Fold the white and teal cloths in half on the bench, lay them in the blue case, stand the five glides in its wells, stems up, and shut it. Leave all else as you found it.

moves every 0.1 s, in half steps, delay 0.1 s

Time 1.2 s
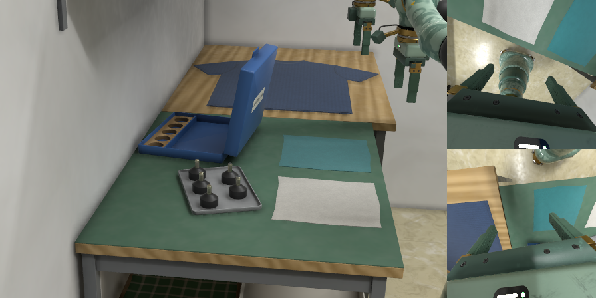C522 R605621757500600499501499400110e669596770 L610622648500600500498500600110e618579577

hold
B500498502
B502491506
B503482512
R499502504 L499500504 B505474518
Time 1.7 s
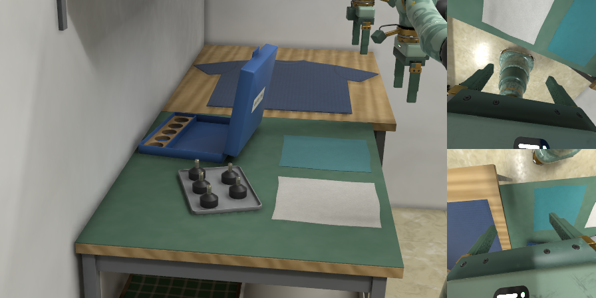C522 R603621758500600500503500400110e668596771 L610622648500600500497500600110e618579578

B507466524
B509459529
B510453533
B511449536
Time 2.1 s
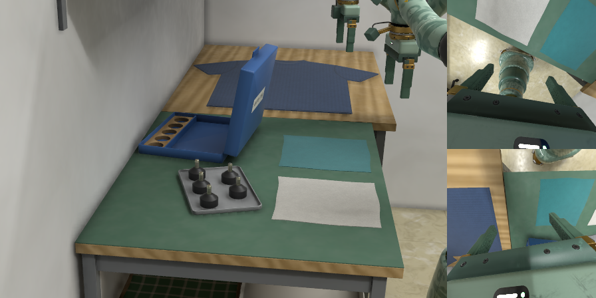C522 R590621767500600499511499401110e653596786 L606622659500600500488500599110e620579589

B511446538
B512444539
B512444539
B511446538
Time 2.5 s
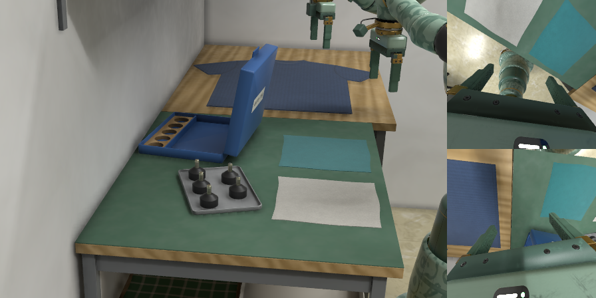C522 R572621777500600499522499402110e633596803 L600622671500600500477500597110e622579604

B510449536
B510454532
B508460527
B507467523
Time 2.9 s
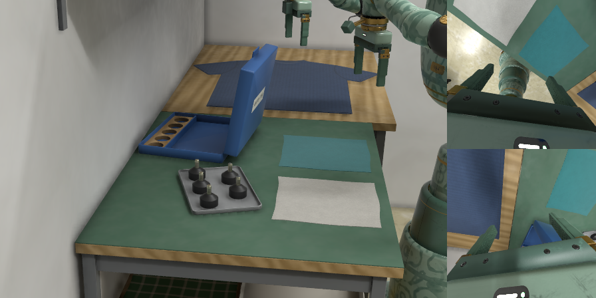C522 R556622784501600499531499405110e614596816 L593622682500600500468500595110e622579616

B505475517
B503484511
hold
hold
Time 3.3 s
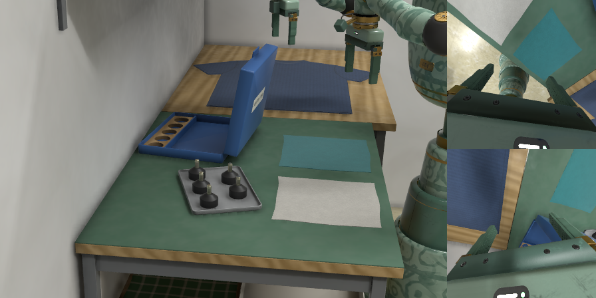C522 R549622787501600499534499406110e607596820 L591622685500600499465500594110e621579620

hold
R495498496512492505500 L501498496500502500500
R487500497527482512500 L498496493500506500497
R478500495544468519500 L496494483500510500500
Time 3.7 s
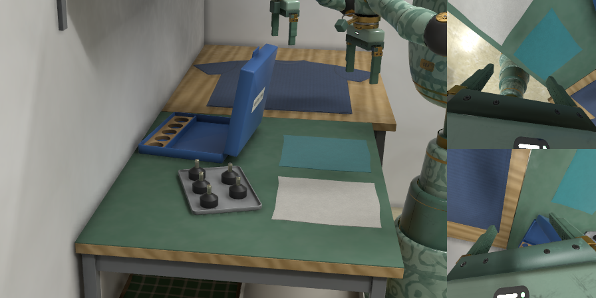C522 R549621786498600505538505408110e606596820 L591622684500600500466500594109e622579620

R474498491555456525500 L495492472502514501500
R468494486561446531500 L494490464502520501500
R465492483562440532500 L492488457500524500494
R464490477562436532500e483486496 L489484451498528499500
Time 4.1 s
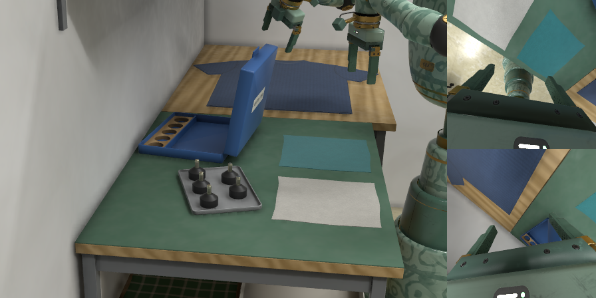C522 R543621783472588538559547435110e601591820 L590620678499600500478499597101e624579617

R468488470561434531500e491494495 L487482444500530500496
R471484463560432528500e498502496 L487482439500534500500
R477480459562432526500e506508500 L487480431500538500495
R480476459565434526500e510506506 L486478427500540500500
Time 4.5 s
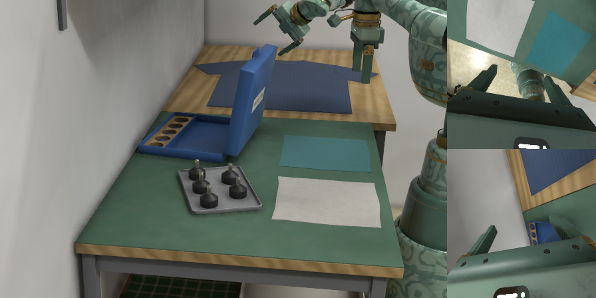C522 R536617776430553548562579502110e598590819 L587616664500600501504499600092e629578608

R484472460566436527500e515500513 L484478426499542502495
R488470458569438527500e516490521 L484476423497544500500e525500474
R492468459570438526500 L484476420498546499495e524498475
R494468458570438526500 L482476416500546500500e523484470
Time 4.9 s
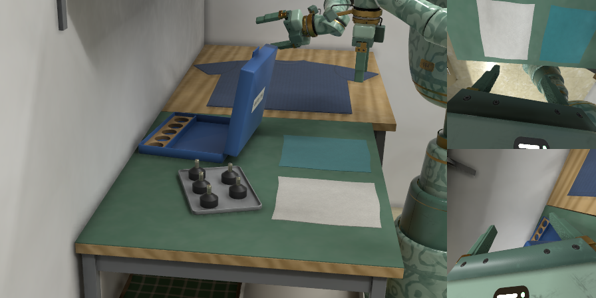C522 R533612768407522531536574557110e600589821 L584612650500600500531500595082e634578604

R496470455569438524497 L482476416499546502494e523478470
R499474455567438523500 L482474416499546502500e521474473
R500478453567436523500 L482474416499548502495e517478477
R505484451567434520500 L480474415499548502500e515476479
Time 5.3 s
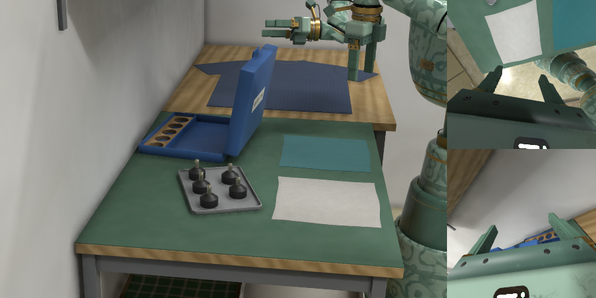C522 R532605757401496485485532594107e604578830 L579606631500600501565500576071e639573596

R508490454568434516500 L482476416499546502495e511480483
R511496457569432511500 L482476419499544502500e511476483
R514502462569432509500 L484476423500544500496e503480490
R517502470569432506500 L486476427498542499500e502478491
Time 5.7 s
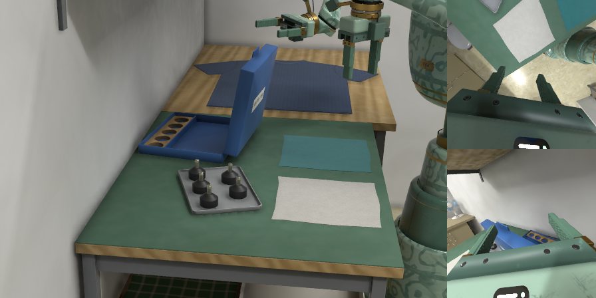C522 R535605747420505441441483579107e607564836 L576601614500600501586499552062e641568593

R520502480571434503500 L486478430499540502496e500482494
R522500493574436503500 L486480436499536502500e500484497
R524496502577438502500 L488482440499534502500e497482497
R523494519580444505500 L489484448499530502500e494486500
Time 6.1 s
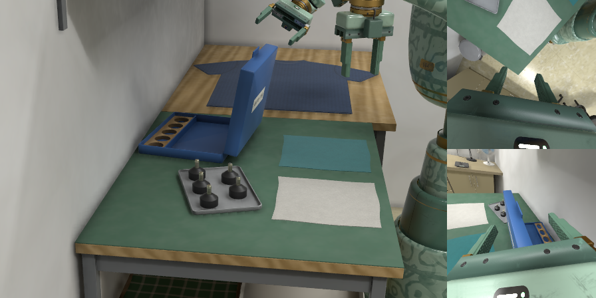C522 R540606745452541423417452526107e609554839 L573597600500600501596499527058e641565592

R521488531580448508500 L489486454499526502495e495492503
R518484547582452509500 L493488462499522502500e493490502
R516480558580454511500 L495490469499518502500e496484499
R513478569579456512500 L495492478497512500500
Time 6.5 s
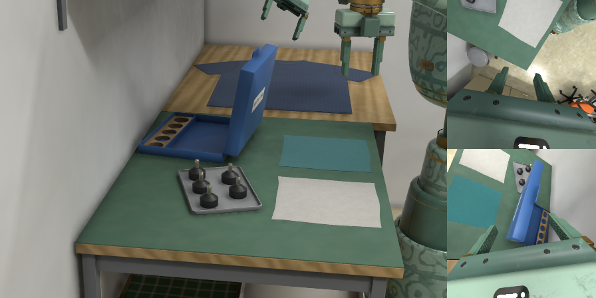C522 R543605752470575441420447473107e609552839 L571595592500600501599500512053e640563593

R509478576578458514500 L496494486497506500500
R507478585579456512500
R509476589574456508500
R509474592567456502500
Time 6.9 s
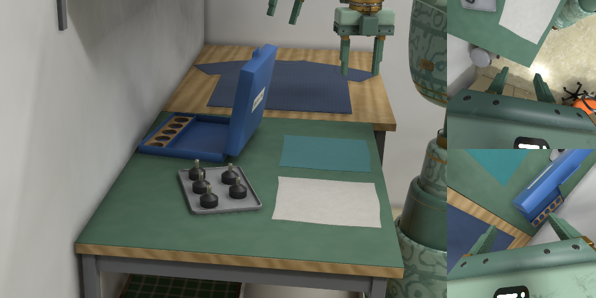C522 R545601769475595480441469425107e605552837 L570594590500600500600500508053e639561593

R509474589556460495497 L503500500
R507476575542468491500
R506480555526476491500
R504488529512488492500
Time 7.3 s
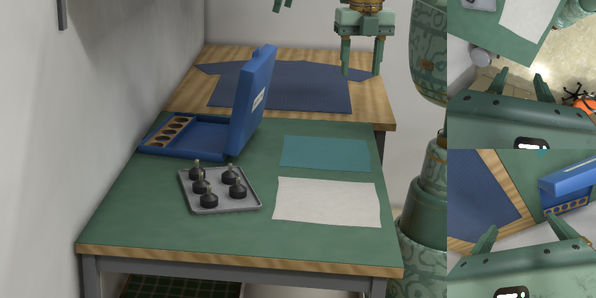C522 R547597786478597509464501407104e605552837 L571594590500600500600500508053e639561593

hold
hold
hold
hold
R500498500
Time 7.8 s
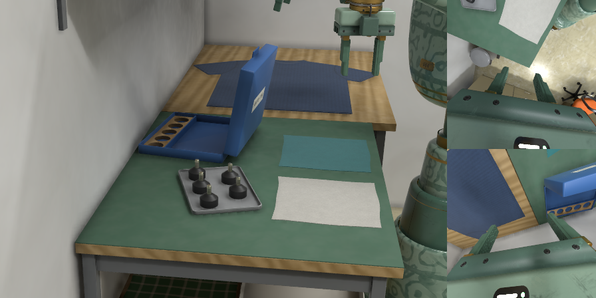C522 R547596788480597512467505406104e605551837 L571594590500600500600500508053e639561593

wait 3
R500502500 L500500500
R500506500e500508500 L500506500e501502496
R500516500e500516500 L500516500e502508494
R503524500e500526500 L501524498e502516491
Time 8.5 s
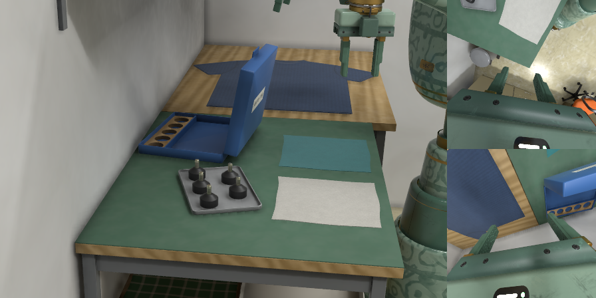C522 R547597788480597512467504406104e605552837 L570595590500600500600500508053e639561593

R502530501e500532500 L500530500e502524491
R500538500e499538502 L503540500e501534490
R500546500e499540502 L500546500e502538491
R500550500e499538502 L500550500e502540491
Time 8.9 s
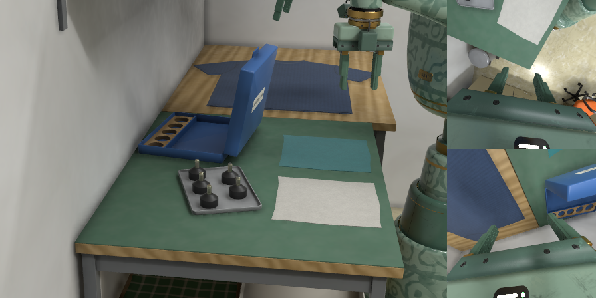C522 R547604788480597511467504406104e604558837 L571603590500600500600500508053e640566591

R502544501e499534502 L500544500501502498500e501538490
R500544500e499538502 L501546498e501540490
R501548498e497542500 L500548500e501544490
R500548500e497542500 L500546500e502544488
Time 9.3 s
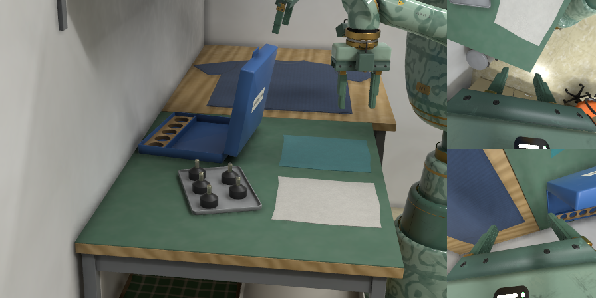C522 R547614788480597511467504406104e604566837 L570613590501600500600499507053e640575589

R500544500e497540500 L500542500e502542488
R500542500e497538500 L502544501e500542487
R502544501e499538502 L502546501e499544489
R502546501e499538502 L500546500e499544489
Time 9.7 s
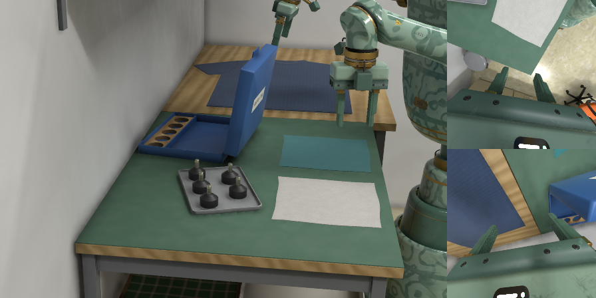C522 R546625788480597512467504406104e604576838 L570624590501600500600499507053e640586586

R500548500e497538500 L501546498e499546489
R500544500e497534500 L500544500e499542489
R503540500e497532500 L500542500e499540489
R503542500501500498500e497532500 L500544500e499540489
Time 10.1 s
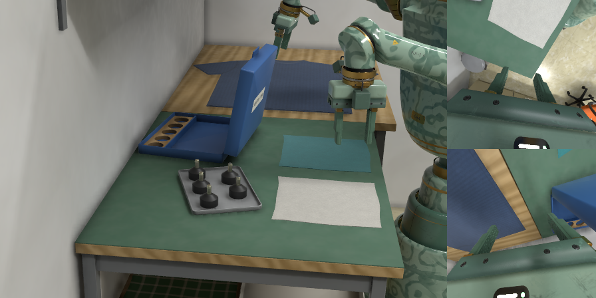C522 R546633788480597512467505406104e604582838 L570632590501600500600499507053e640593584

R500542500e497530500 L503544500e499542489
R500542500e500526500 L502540501e499540489
R500540500e500526500 L500538500e499538489
R502538501e501524498 L500538500e499538489
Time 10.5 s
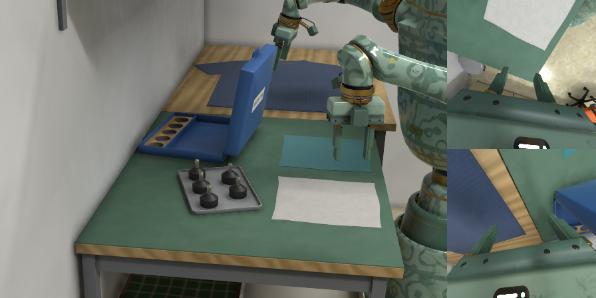C522 R547642788481597512467505406104e604588838 L570641590501600500600499507053e640602582

R500538500e501522498 L500540500e498538487
R501544498e501522498 L502544501e498542487
R500542500e501522498 L503542500e498542487
R502540501e503518497 L501540498e498542487
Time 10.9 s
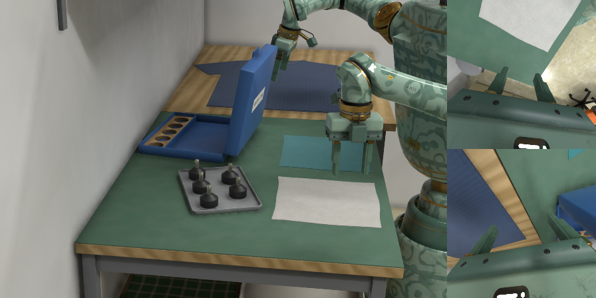C522 R546652788481597512467505406104e604594837 L570651590501600500600499507053e640612579

R502544501e503516497 L501542498e498542487
R500544500e502514494 L502544501e498542487
R500542500e504512493 L502544501e498540487
R503542500e503508490 L500542500e498542487
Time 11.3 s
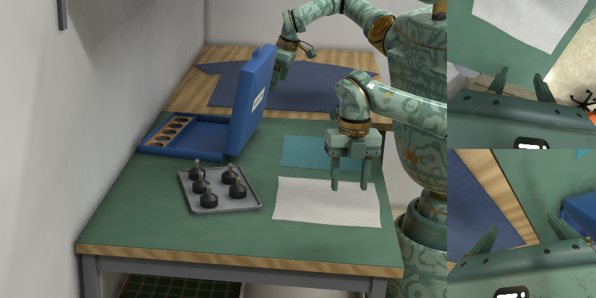C522 R546661788481597512467505406104e604597836 L570660590500600500600500507053e639621576

R503542500e503504490 L503542500e498542487
R501540498e503502487 L502540501e498540487
R500540500e506500484 L502540501e498538487
R500536500e508496481 L502536501e498538487
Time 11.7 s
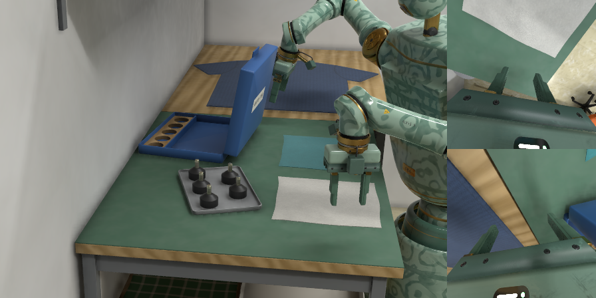C522 R547669788481597512467505406104e605598834 L570668590500600500600500507053e639627574

R502530501499498502500e510492479 L501528498e498534487
R502520501e510486479 L503520500e499524492
R503512500e506480481 L502512501e500514494
R503506500e500478484 L502506501
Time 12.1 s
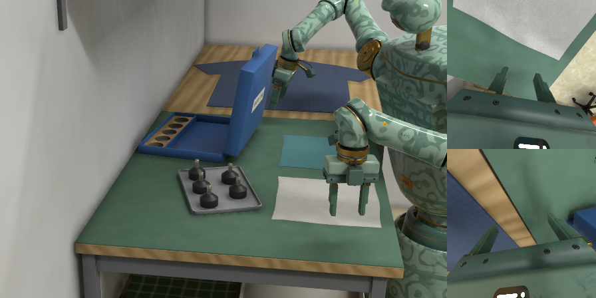C522 R547675788480597511467504406104e607596830 L570673590500600500600500507053e638634572

Re499486492
hold
hold
hold
Re500510506
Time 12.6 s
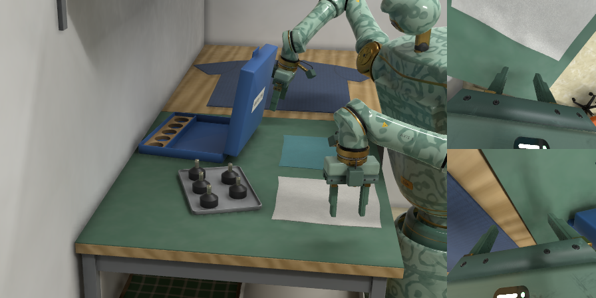C522 R547675788480597511467504406104e607593828 L570674590500600500600500507053e638634571

R502500501e501534517
Re501556527
R502502501502502501500e499564528
Re496562523
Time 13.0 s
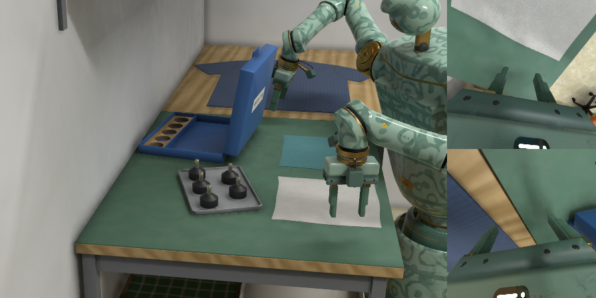C522 R547675788480597511467504406104e607603832 L570674590501600500600499507053e638634571

Re497558519
Re497554516
Re495550512
R502500501500500500500e497546510
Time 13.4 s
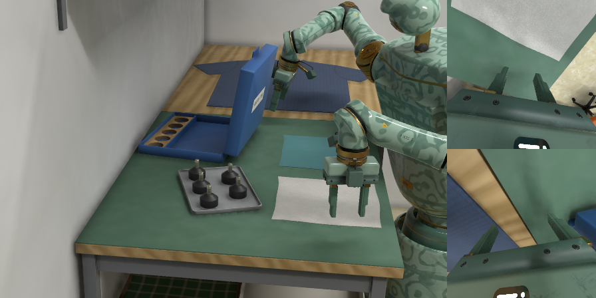C522 R547675788480597512467504406104e607611835 L570674590501600500600499507053e638635571

Re496540507
hold
hold
hold
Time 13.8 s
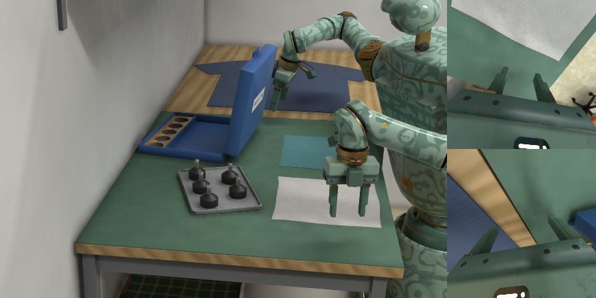C522 R547675788479597512467504406104e606619837 L570674590500600500600500507053e638634571

hold
R494498508501492498500
R484496515503482497500
R471496522505470497500
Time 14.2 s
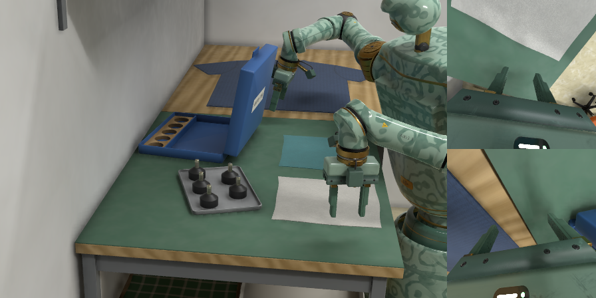C522 R545675790480597512473506404104e606619836 L570674590501600500600499507053e638634571

R459494523507462495500
R449492523510458495500
R445492521510458495500
R443494517508456497500
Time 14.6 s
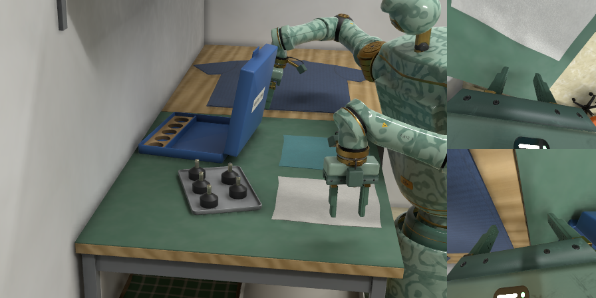C522 R537674794480597512498511401104e603621836 L570674590501600500600499507053e638634571

R438496511507456495500
R435496500503456497500
R431498486495454496500
R430498472488454498500
